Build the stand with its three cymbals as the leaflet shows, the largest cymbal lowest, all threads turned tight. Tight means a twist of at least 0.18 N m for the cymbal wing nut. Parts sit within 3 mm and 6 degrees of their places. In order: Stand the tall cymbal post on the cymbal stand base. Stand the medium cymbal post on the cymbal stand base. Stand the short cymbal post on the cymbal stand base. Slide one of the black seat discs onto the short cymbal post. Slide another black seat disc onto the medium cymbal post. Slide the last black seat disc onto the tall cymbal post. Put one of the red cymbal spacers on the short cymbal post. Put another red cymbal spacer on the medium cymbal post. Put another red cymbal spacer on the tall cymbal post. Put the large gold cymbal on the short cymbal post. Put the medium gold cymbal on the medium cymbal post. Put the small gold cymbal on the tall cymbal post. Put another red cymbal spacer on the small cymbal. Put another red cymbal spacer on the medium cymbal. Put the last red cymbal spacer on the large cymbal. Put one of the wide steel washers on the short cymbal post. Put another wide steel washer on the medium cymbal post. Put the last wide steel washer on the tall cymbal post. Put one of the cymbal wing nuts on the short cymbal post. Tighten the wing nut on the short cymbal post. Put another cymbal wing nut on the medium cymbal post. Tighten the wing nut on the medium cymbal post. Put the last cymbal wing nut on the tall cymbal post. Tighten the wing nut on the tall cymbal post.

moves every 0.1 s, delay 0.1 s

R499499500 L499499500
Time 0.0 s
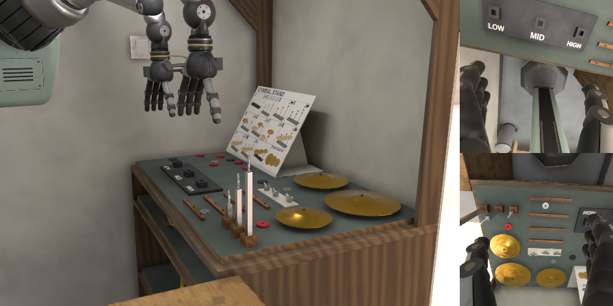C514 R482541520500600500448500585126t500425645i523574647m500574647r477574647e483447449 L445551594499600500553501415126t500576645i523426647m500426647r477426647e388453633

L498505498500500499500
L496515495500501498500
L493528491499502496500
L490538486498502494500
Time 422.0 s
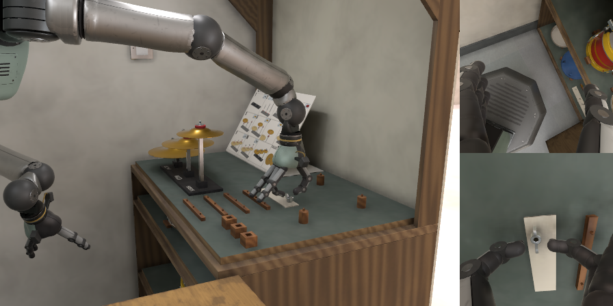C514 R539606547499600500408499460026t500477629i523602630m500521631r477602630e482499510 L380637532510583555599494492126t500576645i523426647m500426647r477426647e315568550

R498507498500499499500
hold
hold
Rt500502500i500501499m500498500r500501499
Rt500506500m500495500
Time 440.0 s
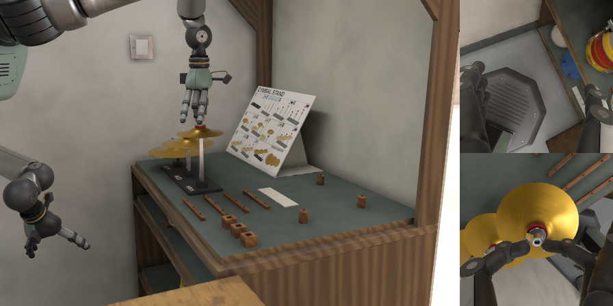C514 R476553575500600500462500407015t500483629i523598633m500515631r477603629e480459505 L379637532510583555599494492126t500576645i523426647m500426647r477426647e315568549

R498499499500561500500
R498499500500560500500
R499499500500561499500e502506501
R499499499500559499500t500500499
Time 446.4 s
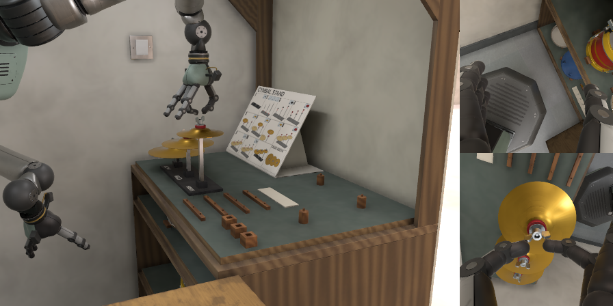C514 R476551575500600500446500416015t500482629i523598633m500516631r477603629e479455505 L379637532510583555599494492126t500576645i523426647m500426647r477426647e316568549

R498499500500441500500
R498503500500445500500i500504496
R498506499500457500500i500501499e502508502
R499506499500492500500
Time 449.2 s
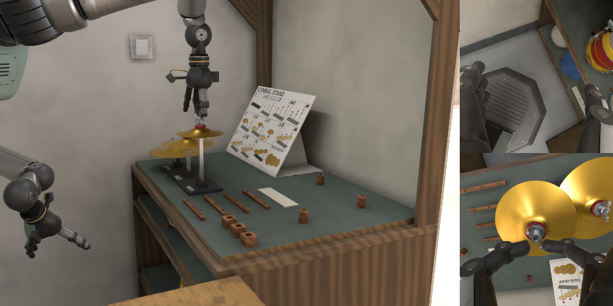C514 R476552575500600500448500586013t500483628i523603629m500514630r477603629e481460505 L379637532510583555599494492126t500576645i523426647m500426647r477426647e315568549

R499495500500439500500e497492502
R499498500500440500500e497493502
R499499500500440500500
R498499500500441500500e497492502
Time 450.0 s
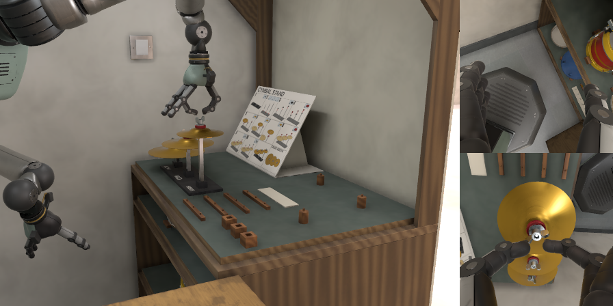C514 R476551575500600500428500430014t500483628i523603629m500515630r477603629e479455505 L379637532510583555599494492126t500576645i523426647m500426647r477426647e316568549

R499499500500440500500
R498499499500440500500e500500501
R498503500500445500500
R499507499500458500500e503509501
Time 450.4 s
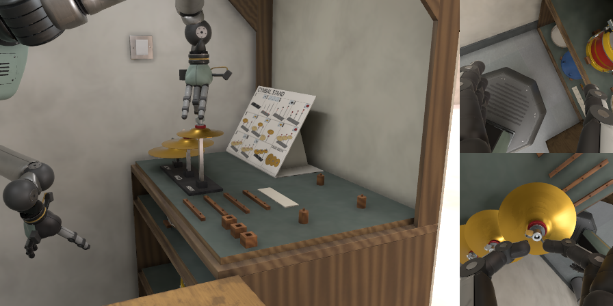C514 R476551575500600500507500400014t500483628i523603629m500515630r477603629e479455506 L379637532510583555599494492126t500576645i523426647m500426647r477426647e316568549

R499507499500492500500e504512500
R499504499500528500500
R499501500500549500500
R498499500500557499500t500499500e502506500
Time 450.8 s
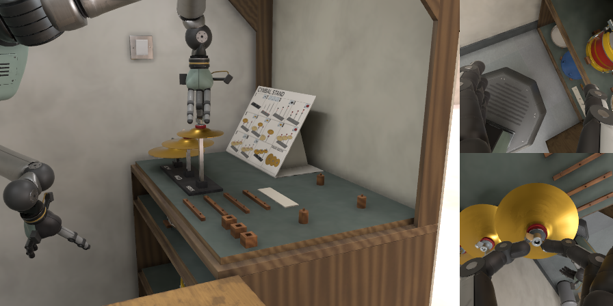C514 R476554576500600500483500401015t500483628i523603629m500516630r477603629e480459505 L380637532510583555599494492126t500576645i523426647m500426647r477426647e315568549

R498499499500560499500e501503500
R498499499500559499500t500499501
R499499499500561500500t500500501
R499499500500561500500e502506500
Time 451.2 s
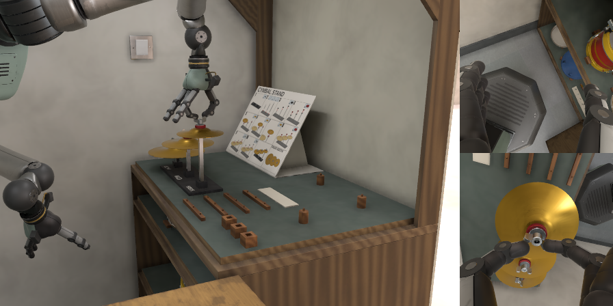C514 R476554575500600500413500451016t500482629i523603629m500516630r477603629e481462505 L379637532510583555599494492126t500576645i523426647m500426647r477426647e315568549

R499499500500561499500
R498499500500560499500m500499500
R498499499500560500500e499499502
R499499499500561500500
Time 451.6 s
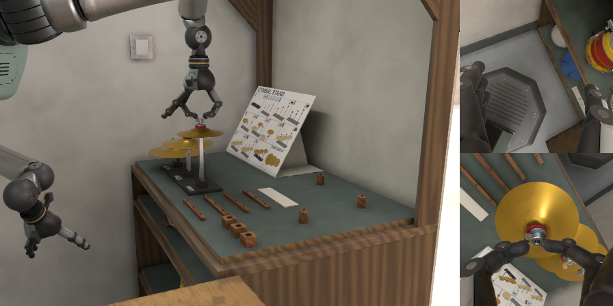C514 R476554575500600500408500539016t500482629i523603629m500516631r477603629e482463505 L379637532510583555599494492126t500576645i523426647m500426647r477426647e316568549

R498499499500560499500e500501501
R498500499500560499500m500499500e499498502
R499499500500561499500e499497502
R499499500500556500500t500501499
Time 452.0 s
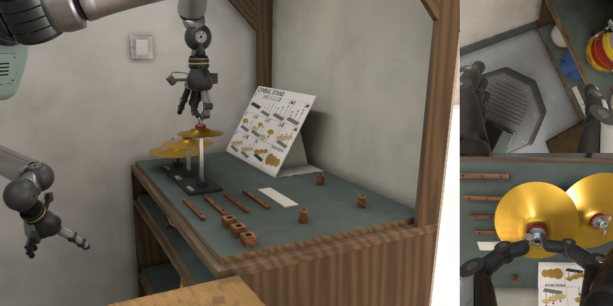C514 R476554575500600500473500596016t500482630i523603629m500516631r477603629e482462505 L379637532510583555599494492126t500576645i523426647m500426647r477426647e316568549

R499499500500535500500
R499499499
hold
hold
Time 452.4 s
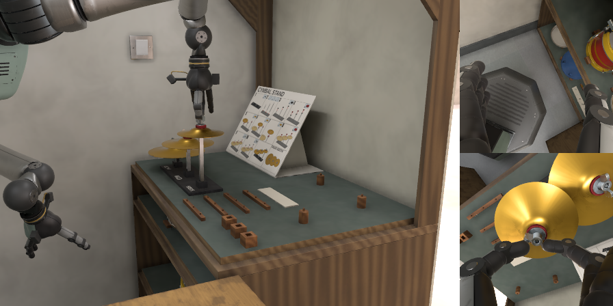C514 R476554575500600500504500600015t500483629i523603629m500516631r477603629e482464505 L379637532510583555599494492126t500576645i523426647m500426647r477426647e316568549

R498496500500475500500e498494501
R498493500500450500500t500501499e497490501
R498491500500440500500e497489500
R498492499500440501500t500500501e497491501
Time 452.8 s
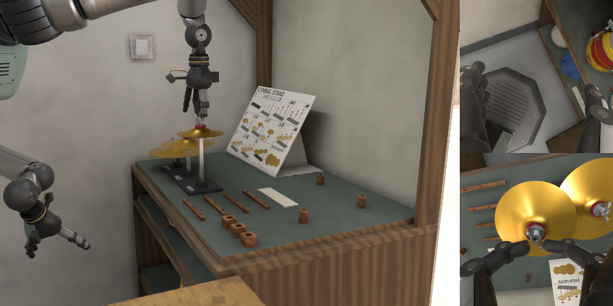C514 R476552575500600500448500586014t500483628i523603629m500515631r477603629e481460505 L379637532510583555599494492126t500576645i523426647m500426647r477426647e316568549

R499495499500440501500t500500501e497492501
R499498500500440500500e497492502
R499499500500439500500
R499499500500439500500
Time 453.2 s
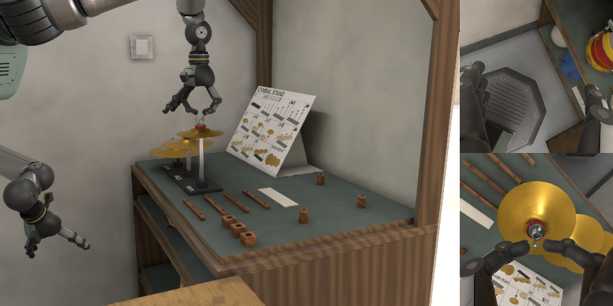C514 R476551575500600500401500513014t500483629i523603629m500515631r477603629e480457505 L379637532510583555599494492126t500576645i523426647m500426647r477426647e316568549

R498499499500440500500e496492502
R498499499500440501500
R498498500500440501500e499498501
R499499500501439500500
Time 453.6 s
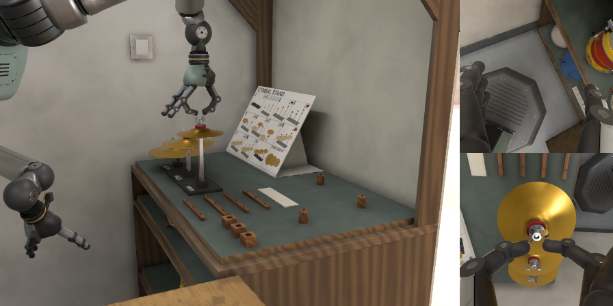C514 R476551575500600500428499430014t500483629i523603629m500515631r477603629e479455505 L379637532510583555599494492126t500576645i523426647m500426647r477426647e315568549

R499499500501440500500e500501501
R499500499500441500500e501503501
R498503499500446500500
R498507499500457500500e503509502
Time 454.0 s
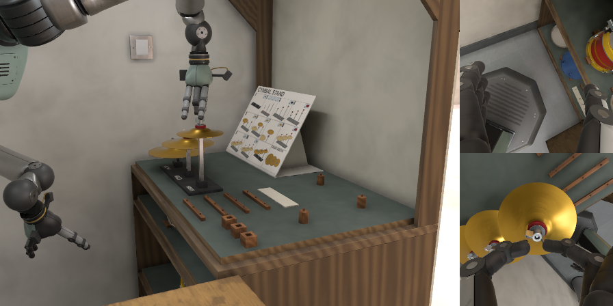C514 R476552575500600500506500400014t500483629i523603629m500515631r477603629e479455505 L379637532510583555599494492126t500576645i523426647m500426647r477426647e316568549

R498507499500491500500
R499504499500527500500
R499501500500549499500
R499499500500557499500e501505501
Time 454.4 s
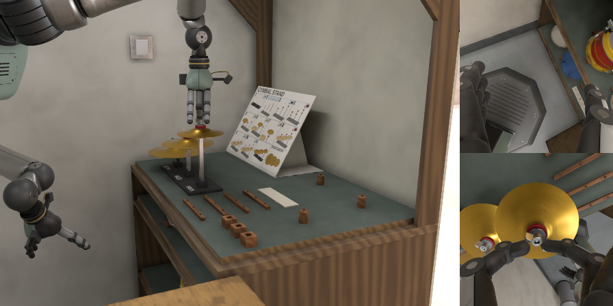C514 R476554575500600500483500401014t500483629i523603629m500515631r477603629e481460505 L379637532510583555599494492126t500576645i523426647m500426647r477426647e316568549

R499499499500560499500
R498499499500560500500m500501500e501504500
R498499499500560500500t500500499
R499499499500561499500
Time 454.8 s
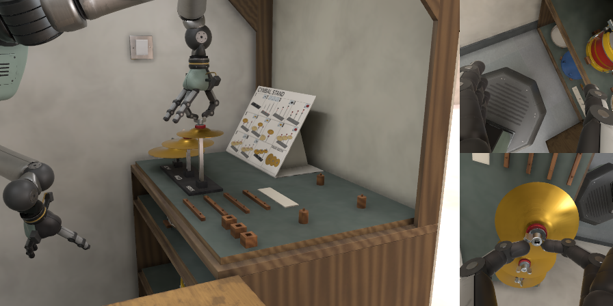C514 R476554575500600500412500452015t500483629i523603629m500516631r477603629e481461505 L379637532510583555599494492126t500576645i523426647m500426647r477426647e315568549

R499499500500560499500
R498499500500560500500m500499499e501504501
R498499500500560500500e499496501
R498499500500560499500
